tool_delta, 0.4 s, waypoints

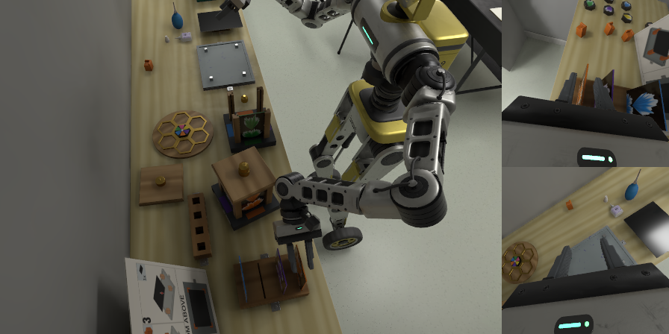R -115 715 1154, -70 71 13, 18 0 98, 54. L 125 834 237, 15 64 -75, -98 0 -20, 32. Base. Camera 972, -1 84 54, 100 1 0

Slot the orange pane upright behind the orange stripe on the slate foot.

R499500501500500500500 L483500516499500500500 B500500500
